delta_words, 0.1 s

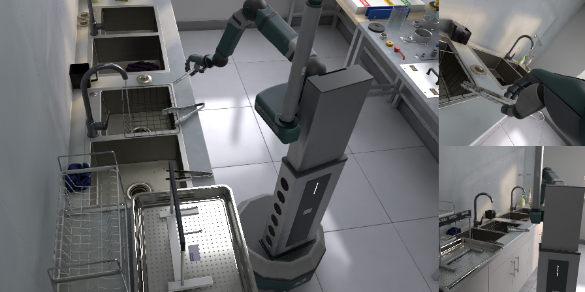R -68 1272 1796, -32 93 16, -60 -33 73, 17, tips 15 29 125, 25 59 126, 6 63 125. Base. Camera 1376, 5 71 70, 100 -7 0

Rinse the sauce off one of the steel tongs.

R right 0 tipaway 0 close 15t501503499i499497499m500499501 B500500571
